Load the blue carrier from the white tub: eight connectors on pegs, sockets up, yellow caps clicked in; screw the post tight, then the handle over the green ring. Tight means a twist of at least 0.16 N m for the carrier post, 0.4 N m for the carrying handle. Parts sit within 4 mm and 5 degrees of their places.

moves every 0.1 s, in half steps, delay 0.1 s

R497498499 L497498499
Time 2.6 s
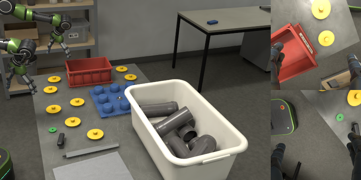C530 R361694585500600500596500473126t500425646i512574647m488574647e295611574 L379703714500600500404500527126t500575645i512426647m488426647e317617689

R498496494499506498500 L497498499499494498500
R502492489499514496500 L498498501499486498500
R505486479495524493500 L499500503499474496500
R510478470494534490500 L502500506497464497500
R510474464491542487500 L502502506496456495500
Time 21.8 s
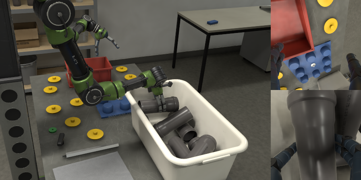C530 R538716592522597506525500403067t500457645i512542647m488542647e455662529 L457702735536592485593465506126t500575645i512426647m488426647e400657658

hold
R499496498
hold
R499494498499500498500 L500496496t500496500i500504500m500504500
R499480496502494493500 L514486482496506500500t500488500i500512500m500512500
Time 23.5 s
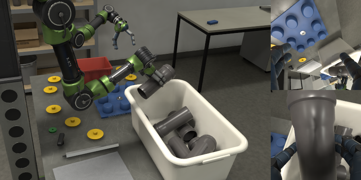C530 R531681601557575532562487422067t500457645i512542647m488542647e442666524 L491675697519584449591465477104t500561646i512440647m488440647e418652659

R456434560507464463500 L574420392480530503500
R453440563507466463500 L573420388482530503500
R450446566509466462500 L570420387482530503500
R447454569510466464500 L568420386484528502500
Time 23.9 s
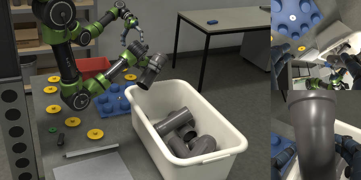C530 R525671612564562547572475435067t500457645i512542647m488542647e440666523 L503662680508578438587464466105t500562646i512440647m488440647e428648659

R447460569510466464500 L563420386482528503500
R453466563507470469500 L561420385484526502500
R461474549508476476500 L557424386484526504500
R474482532505484485500 L549432400486522503500
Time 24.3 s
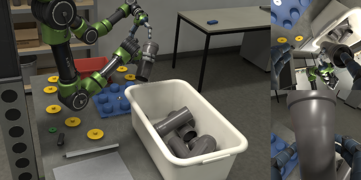C530 R517664623564547560576464447067t500457645i512542647m488542647e438666524 L513650662497572431581462456105t500562646i512440647m488440647e438644656

R486492514503492492500 L537446419490518502500
L522466446492512501500
R497498499
hold
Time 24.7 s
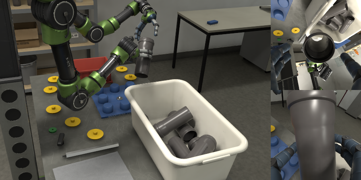C530 R515663626564543564577461450067t500457645i512542647m488542647e438666524 L518642651489569428577461450105t500562646i512440647m488440647e444641654

L499496496
hold
hold
L496514484t500498500i500502500m500502500
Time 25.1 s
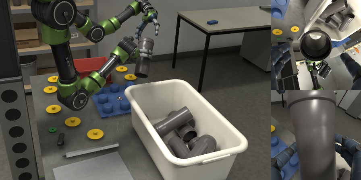C530 R515663626564543564577461450067t500457645i512542647m488542647e438666524 L519641649488568428577460450105t500562646i512440647m488440647e444641654

L496528472t500491501i500508501m500508501
L492540458499502503500t500497500i500503500m500503500
L493542453t500489501i500509501m500509501
L490542452t500503499i500498499m500498499
